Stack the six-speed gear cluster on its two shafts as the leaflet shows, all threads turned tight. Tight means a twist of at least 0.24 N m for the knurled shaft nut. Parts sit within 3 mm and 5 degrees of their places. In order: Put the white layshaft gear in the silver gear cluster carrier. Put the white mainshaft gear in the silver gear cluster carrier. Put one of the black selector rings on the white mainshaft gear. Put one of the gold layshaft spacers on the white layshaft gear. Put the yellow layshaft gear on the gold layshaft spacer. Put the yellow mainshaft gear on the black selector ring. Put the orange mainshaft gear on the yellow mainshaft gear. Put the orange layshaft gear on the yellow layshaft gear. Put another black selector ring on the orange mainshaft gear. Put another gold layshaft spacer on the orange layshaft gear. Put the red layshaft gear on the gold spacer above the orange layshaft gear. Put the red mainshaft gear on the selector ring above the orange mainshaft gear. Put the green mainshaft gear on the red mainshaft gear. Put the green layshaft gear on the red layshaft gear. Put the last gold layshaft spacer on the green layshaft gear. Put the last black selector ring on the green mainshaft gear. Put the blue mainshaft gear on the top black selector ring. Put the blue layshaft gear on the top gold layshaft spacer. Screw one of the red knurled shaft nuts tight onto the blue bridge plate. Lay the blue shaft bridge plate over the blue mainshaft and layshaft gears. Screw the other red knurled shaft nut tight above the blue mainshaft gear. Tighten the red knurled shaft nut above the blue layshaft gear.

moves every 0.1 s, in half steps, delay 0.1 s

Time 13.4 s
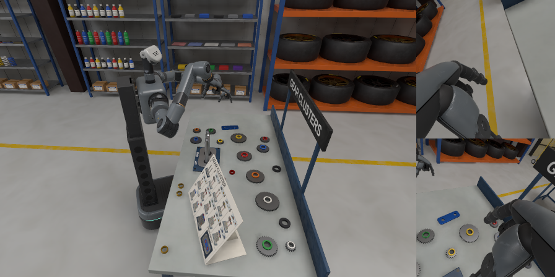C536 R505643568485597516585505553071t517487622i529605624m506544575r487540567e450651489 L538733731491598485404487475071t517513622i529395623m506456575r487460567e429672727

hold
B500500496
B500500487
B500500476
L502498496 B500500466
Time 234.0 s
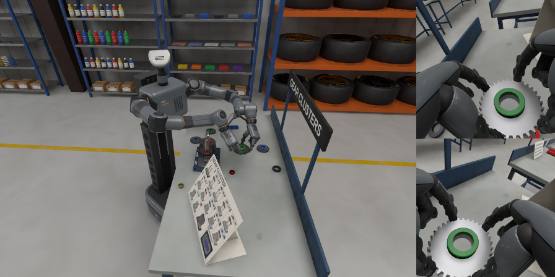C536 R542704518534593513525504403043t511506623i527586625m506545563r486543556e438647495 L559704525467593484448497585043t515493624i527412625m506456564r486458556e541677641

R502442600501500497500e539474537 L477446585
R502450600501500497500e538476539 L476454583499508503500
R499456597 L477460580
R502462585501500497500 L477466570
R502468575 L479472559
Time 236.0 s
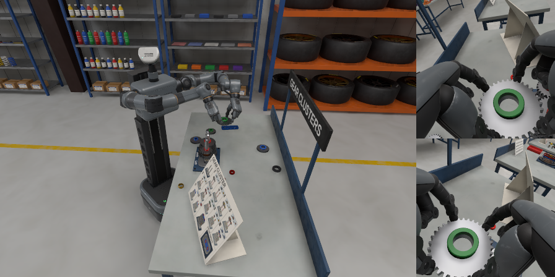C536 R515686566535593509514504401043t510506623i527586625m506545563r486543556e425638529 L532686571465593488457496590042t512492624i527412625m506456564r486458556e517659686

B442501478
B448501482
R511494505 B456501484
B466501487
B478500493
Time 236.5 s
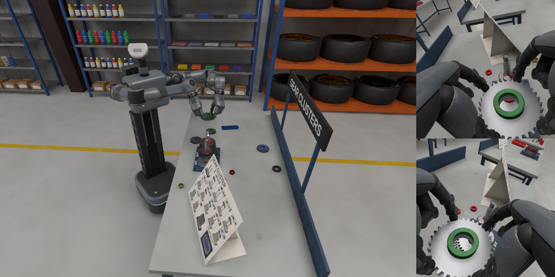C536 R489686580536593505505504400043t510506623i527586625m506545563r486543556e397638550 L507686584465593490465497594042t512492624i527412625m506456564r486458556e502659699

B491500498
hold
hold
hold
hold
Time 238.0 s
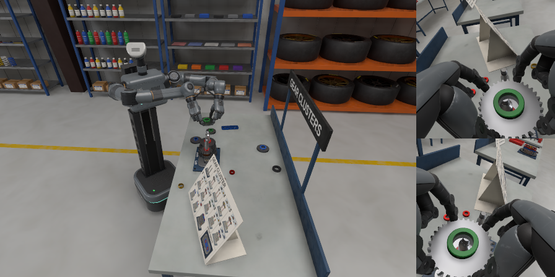C536 R490686563535593506504505400043t511506623i527586625m506545563r486543556e387640550 L507686566464593492466494594042t512492624i527412625m506456564r486458556e504668679

R514508471501496497500 L488512464
R510520486 L486522478
R509528496 L483532489498504501500
R509532503 L482536495
R509530506 L482534498
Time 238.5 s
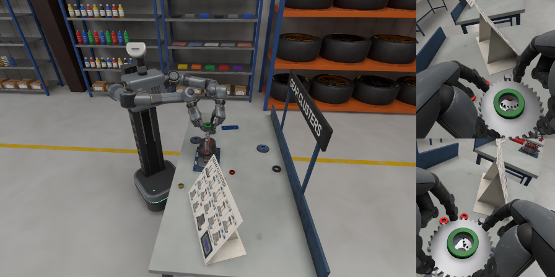C536 R491692555535593507504505400043t510506623i527586625m506545563r486543556e386643548 L509692558464593493466494594041t512492624i527412625m506456564r486458556e504671671

R507528507 L482530498
R507524507 L482530498
R509520506 L482524498
R509518506e504506502 L482522498
R508518504e508504504 L482522498
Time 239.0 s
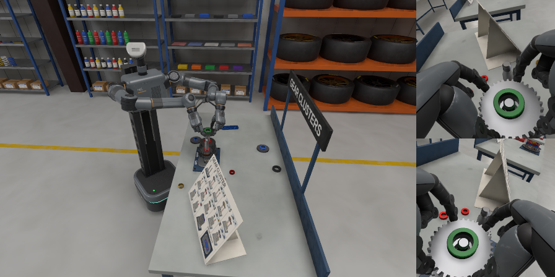C536 R491701555535593507504505400043t510506623i527586625m506545563r486543556e386648548 L509701558464593493466494594041t512492624i527412625m506456564r486458556e503674672

R508518504 L482524498
R509524506 L482528498
R509530506 L483534497
R509534506 L483538497
R509536506 L482540498
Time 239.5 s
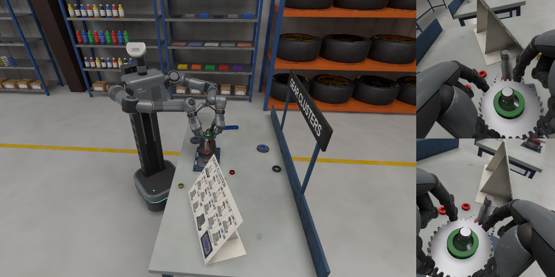C536 R491709555535593507504505400043t510506623i527586625m506545563r486543556e387651548 L509709558464593493466494594041t512492624i527412625m506456564r486458556e502678673

R509530506 L482534498
R509516506 L482522498
R509504506
L482506498
hold
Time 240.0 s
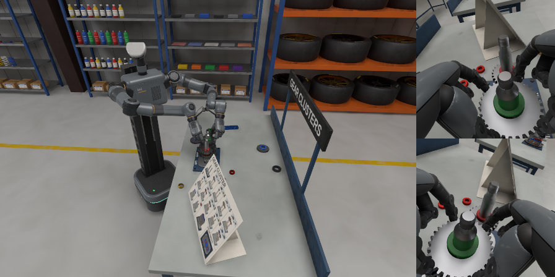C536 R491716555536593507504505400043t510506623i527586625m506545563r486543556e387655548 L508716558464593492466495594041t512491624i527412625m506456564r486458556e501680674

hold
R505500504t505514500i499486499 L488504496t504489500i499514500
R499500503t502505500i500495500e496492498 L493504497t501496500i499505500
R497500502t499499500i500501500 L497504499t500501500i500499500e501498502
R491500501t499498500i500501500 L503504501t500501500i500498500
R488500501t499497500i500501500 L507502503t500502500i500498500
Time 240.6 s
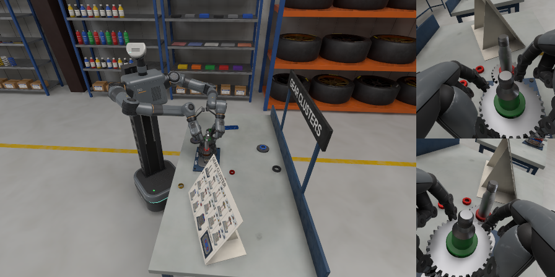C536 R490716555536593507505505400043t511506623i527587624m506545563r486543556e387654548 L509716558463593493467495594042t512492623i527412625m506456564r486458556e502680673

R487498499i500502500 L509498503t500503500i500497500
R488490496t502495500i501505500m500499503r500499503 L515482504t502508500i501494500m500501504r500501503
R488482496t504497500m500500506r500498506 L522468504t503513500i501491500m500501507r500501505
R486478497t505497501m500500506r500497506 L531458506t504511500m500501507r500500506
R483476497m500500506r500498506 L535458513m500500506r500501506
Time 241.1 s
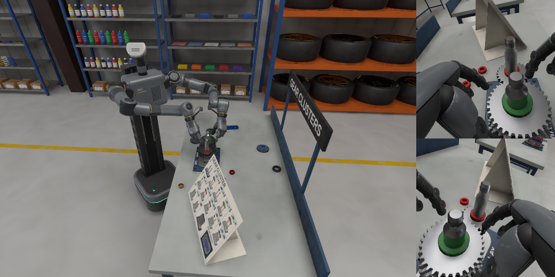C536 R487714554536593507506505400050t512501623i528592625m506544566r487542559e384653546 L512713559463593493468495595054t514500624i528404625m506457567r487459559e502679673

R478472496t502500500m500500505r500499505 L530470531500502500500t502502500i500499500m500499504r500501505
R475472495m500500504 L519490547500506500500m500499503
R468476492t501500500m500500503 L507514568498516501500
R463480488 L496530584499526503500r500500501
R461486485 L490540593499532503500
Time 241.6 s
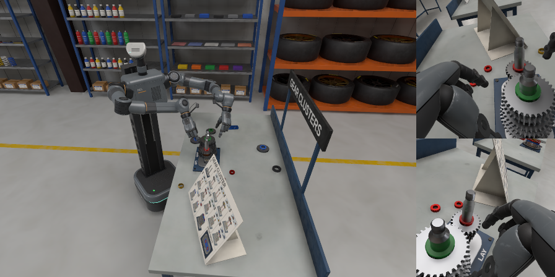C536 R481707553536593507506505400051t516501623i528593624m506544574r487540566e377649542 L519709569463593495474495596063t517507624i528400625m506456574r487460566e503675680

R459490482e461488485 L489544596499534503500
R451494477e450486483 L488546597499536503500
R446498473e446490483 L486544598499536503500
R443502473e441498484 L486544598501536504500
R445502472e441496487 L487546600502536503500
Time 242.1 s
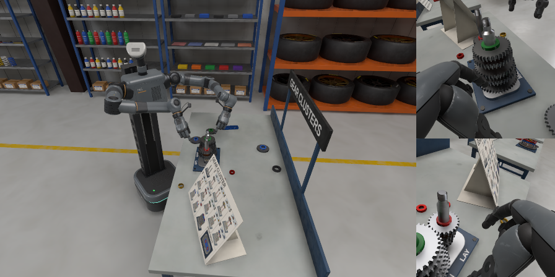C536 R468705547536593507506505400052t516500624i528593624m506544575r487540566e364647538 L516721596461592506505496600063t517507624i528400625m506456574r487460566e499675697

R449502474e443494490 L488546597502536503500
R453502476 L488544597501536504500
R460504479 L488544594499532503500e486488533
R466504482 L490540586501528502500
R470502484 L492530568503520501500
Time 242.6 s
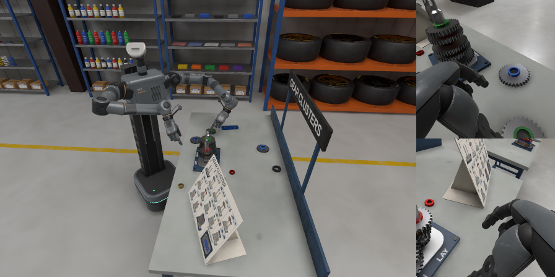C536 R455706540536593507506505400052t516500624i528593624m506544575r487540566e349646535 L513733623463591518537497593063t517507624i528400625m506456574r487460566e495673708

R475502488 L493522548503510501500
R486502493 L495512525501504502500
L498504508
hold
hold
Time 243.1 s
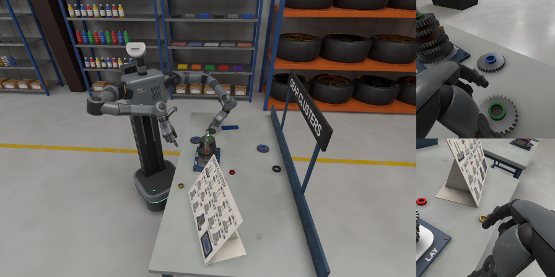C536 R449706538536593507506505400052t516500624i528593624m506544575r487540566e343646535 L511738634464591522546496589063t517507624i528400625m506456574r487460566e493671713

hold
hold
hold
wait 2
L492512496
L484524491
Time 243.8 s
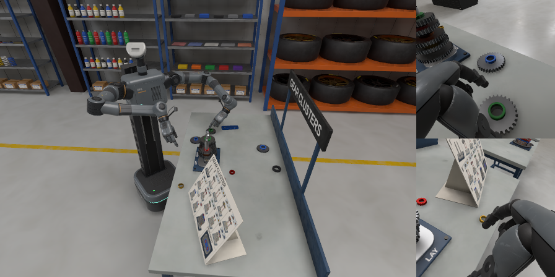C536 R449706538536593507506505400052t516500624i528593624m506544575r487540566e344646535 L511738634464591523546496589063t517507624i528400625m506456574r487460566e493671712

L481534489
L483542489
L488542493
L493538497
L497530499
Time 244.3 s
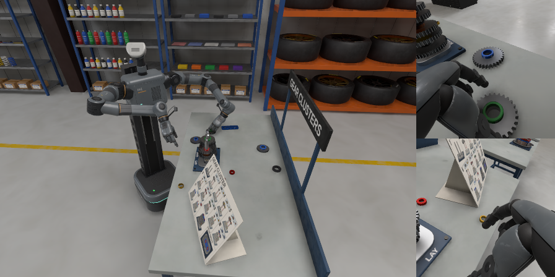C536 R449706538536593507506505400052t516500624i528593624m506544575r487540566e344646535 L507747632464591523546496589063t517507624i528400625m506456574r487460566e492677711

L500520500
L500508500
hold
Lt499500500
hold
Lt500497500i500503500
L500498500t500495500i500505500
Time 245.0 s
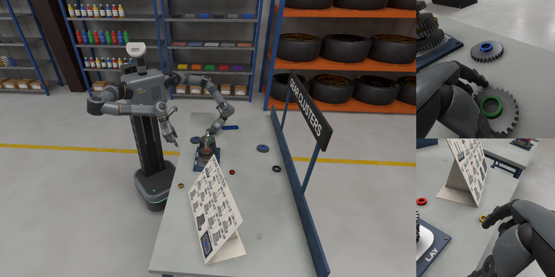C536 R449706538536593507506505400052t516500624i528593624m506544575r487540566e344646535 L507752632464591522546496589063t517508624i528400625m506456574r487460566e492680710

L498496501
Lt499495500i499505500
Lt499495500i499504500
Lt499495500i499504500
L500500500t500494500i500505500
Lt500494500i500504500
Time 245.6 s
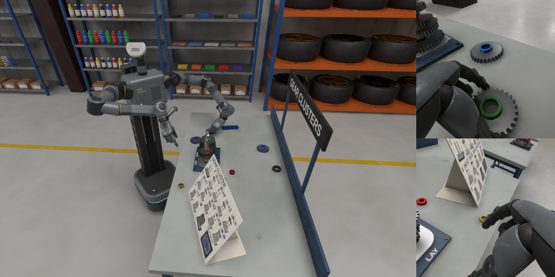C536 R449706538536593507506505400052t516500624i528593624m506544575r487540566e344646535 L507751632464591523546496589051t517500623i528409625m506456574r487460566e492679711

Lt500494500i500499500
R497500499t500503500i499495501 Lt500492500i500507500
R491506501500498500500t500508500i499489500 L500502500t500477500i498522499m500500498r500500498
R481516503502496499500t501512500i499487500 Lt501463496i497536494m500500497r500500497
R473522503502494499500t500501500i500499500 L499504498t502459494i497538492
R468526502500490500500t500506500i499495500m500500499r500500499 L499506498t502458493i497538492m500500497r500500497
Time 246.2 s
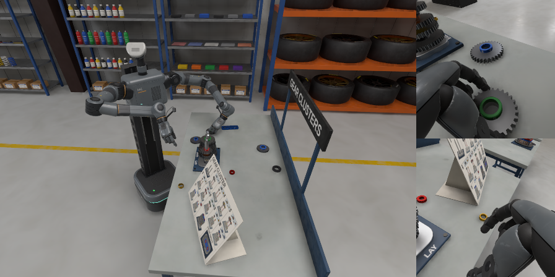C536 R446708538537593508508505400037t517509624i527581625m506544575r487540566e341647535 L507751632465591523546495589046t517497624i527413625m506456572r487459564e492679711

R464528504500486500500t500501500i500497500m500499500r500500501 L500508500m500500497r500500497
R462532504502484499500t500503500m500499500 Lt503458493m500500497
R457536504502484499500t500503500m500500501r500500501e443502509 L501510497m500500497r500500497
R454540507502482499500t500501500i500497500 L501506497
R454540507503480498500t500508500i499491499m500500498r500500498 L500494500m500500497r500499497
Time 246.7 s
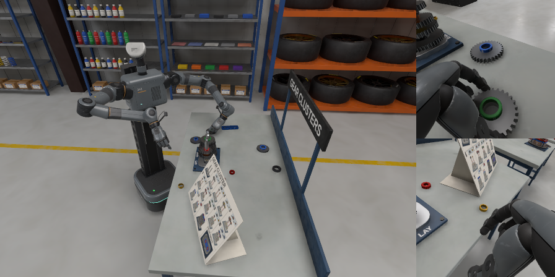C536 R435717540536592513522505403033t517511624i526579625m506543575r487540567e329649537 L507751632465591523546495589046t517496624i527413625m506456568r487459560e492679710

R453540505503480498500t500502500i500501500m500500499r500500499 L498476497
R451538506501480497500m500500501 L490452485t506459493i497538492m500500497r500499498e507472503
R450536507501480497500m500500501r500500501 L480434473500502500500
R452534508502482499500 L470422458500506500500
R460530505502484499500 L462422446498508501500t510459494m500499499r500499499
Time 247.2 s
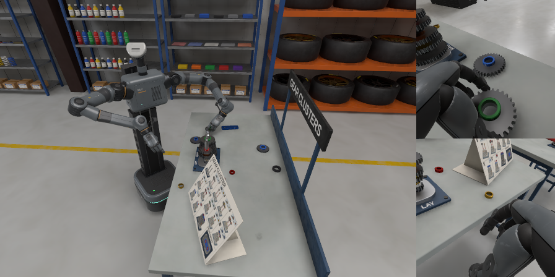C536 R422727542534592521540506409031t517514624i526579625m506544575r487540566e312651542 L504741628465591523547496588045t512495623i527413625m506456564r487458557e493675711

R466528503502488499500 L460426443500508500500
R471526503502490499500 L458430441500510500500
R473520503502492499500 L457430439500510500500
R478516503 L453430437500510500500
R487510502 L453430437498510501500
